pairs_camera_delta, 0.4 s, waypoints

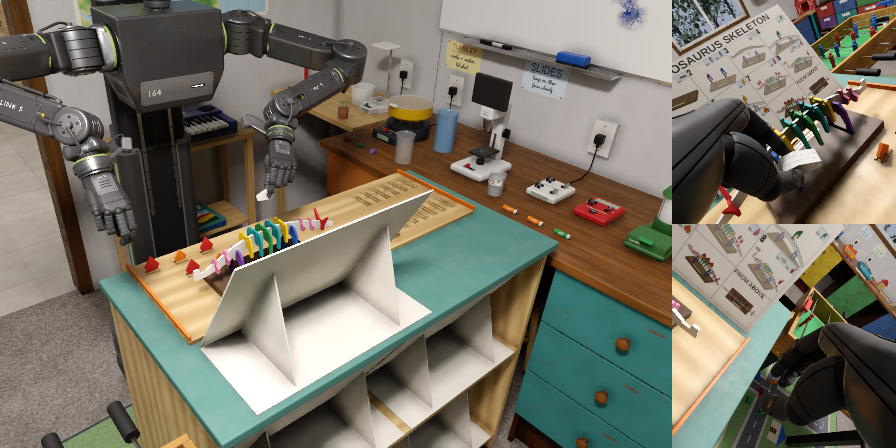R -388 20 1000, -4 86 51, 64 41 -64, 19, tips 13 24 105, 20 55 105, 5 55 105, -9 34 55, -19 34 49. L -150 -72 1225, -26 94 23, -33 -31 89, 5, tips 13 -26 104, 13 -50 106, 5 -38 56, -8 -35 50, -18 -34 45. Base. Camera 721, 4 -86 -51

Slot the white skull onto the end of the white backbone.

R: position x=+0 y=+0 z=+0 grip=+1 thumb thumb_x=+0 thumb_y=+0 thumb_z=+0 index index_x=+0 index_y=+0 index_z=+0 ring ring_x=+0 ring_y=+0 ring_z=+0 little little_x=+0 little_y=+0 little_z=+0 | L: position x=-93 y=+60 z=-126 rotation rx=-8.6 ry=-12.1 rz=-10.9 grip=-5 thumb thumb_x=+1 thumb_y=-6 thumb_z=-2 index index_x=+1 index_y=+6 index_z=-2 middle middle_x=+0 middle_y=+0 middle_z=+0 ring ring_x=+0 ring_y=+1 ring_z=+1 little little_x=+0 little_y=+0 little_z=+0 | base forward=+0 left=+0 turn_left=+0.0
